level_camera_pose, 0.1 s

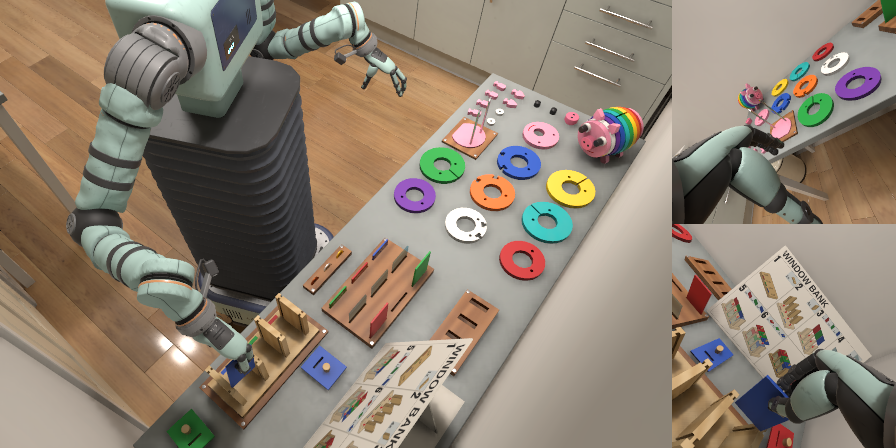R -190 838 301, -1 100 -3, 80 -1 -60, 0, tips 13 33 104, 18 45 105, 3 44 105. L 98 884 1043, 0 100 0, -96 0 28, 81, tips 13 10 103, 18 -89 104, 3 -90 105. Base. Camera 1023, -2 82 57, 100 3 0
R453709325499600497580499440000t500500500i500500500m500500500 L525721511500600500404500528081t500500500i500500500m500500500 B500500500

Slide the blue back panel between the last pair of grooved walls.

R452709325499600497580499440000t501509497i499495498m501496498
